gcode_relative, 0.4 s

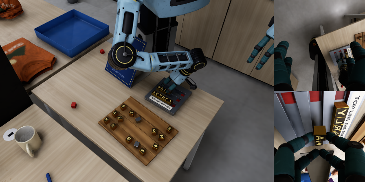R 249 -158 66, -34 -29 -89, 38 -91 15, 17, tips 19 -15 131, 19 18 131, -19 6 128, -19 -7 128. L 511 38 361, 0 0 -100, 0 -100 0, 112, tips 19 66 131, 19 -66 131, -19 -66 131, -19 66 131. Base. Camera 811 -626 836, -59 32 -75, 47 88 0

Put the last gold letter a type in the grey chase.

T1 G91 G1 X-2.0 Y1.4 Z-10.2 A0.9 B0.2 C0.0 S1.4
